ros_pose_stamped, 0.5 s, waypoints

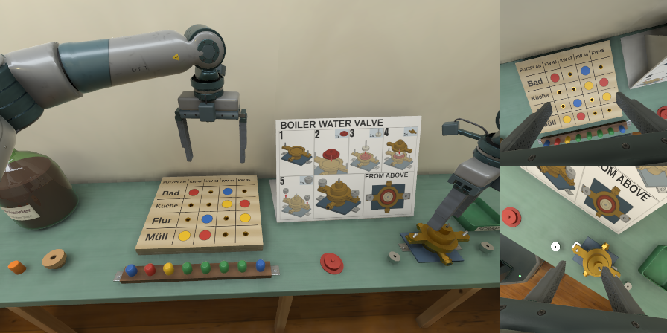R 503 -433 141, 0 0 -100, 51 -86 0, 72. L 625 114 209, 0 0 -100, 0 -100 0, 128. Base. Camera 141 2 564, 78 4 -62, 4 -100 0
right_pose: {position: {x: 0.5032, y: -0.4327, z: 0.1408}, orientation: {x: -0.965, y: -0.262, z: 0.001, w: 0.002}}
right_gripper: {position: 0.0718}
left_pose: {position: {x: 0.6246, y: 0.1137, z: 0.2087}, orientation: {x: -1.000, y: 0.000, z: 0.001, w: 0.001}}
left_gripper: {position: 0.1280}
base: {forward: 0.0000, left: 0.0000, turn_left: 0.000}

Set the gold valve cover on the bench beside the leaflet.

right_pose: {position: {x: 0.5172, y: -0.4701, z: 0.1263}, orientation: {x: -0.999, y: -0.043, z: -0.002, w: -0.002}}
left_pose: {position: {x: 0.6245, y: 0.1140, z: 0.2084}, orientation: {x: -1.000, y: 0.000, z: 0.001, w: 0.000}}
base: {forward: 0.0001, left: 0.0000, turn_left: 0.000}
